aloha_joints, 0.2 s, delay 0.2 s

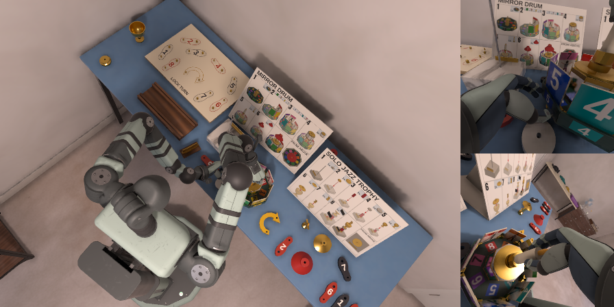R joints 125 -13 30 85 71 -47 85, 473 -159 201, 0 0 -100, -28 -96 0, 14, tips 12 23 104, 21 50 105, 5 49 105, -8 36 47. L joints 73 20 45 106 -37 52 -34, 454 -55 55, 21 -79 -57, -97 -25 0, 36, tips 13 -15 105, 20 -63 105, 5 -63 105, -8 -34 56. Torso joints 764. Base. Camera 20 -217 1586, 32 13 -94, 59 -80 9
[1.277, 0.350, 0.782, 1.845, -0.654, 0.916, -0.589, 0.45, 0.013, -0.015, 0.105, 0.020, -0.063, 0.105, 0.005, -0.063, 0.105, -0.008, -0.034, 0.056, 2.182, -0.225, 0.516, 1.491, 1.246, -0.820, 1.489, 0.17, 0.012, 0.023, 0.104, 0.021, 0.050, 0.105, 0.005, 0.049, 0.105, -0.008, 0.036, 0.047, 0.764, 0.000, 0.000, 0.000]

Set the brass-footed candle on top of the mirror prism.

[1.275, 0.346, 0.786, 1.842, -0.650, 0.919, -0.587, 0.45, 0.015, -0.014, 0.105, 0.020, -0.063, 0.105, 0.005, -0.063, 0.105, -0.008, -0.034, 0.056, 2.020, -0.276, 0.214, 1.103, 1.230, -1.482, 1.909, 0.00, 0.016, 0.038, 0.100, 0.019, 0.043, 0.103, 0.004, 0.038, 0.100, -0.008, 0.036, 0.047, 0.764, 0.000, 0.000, 0.000]
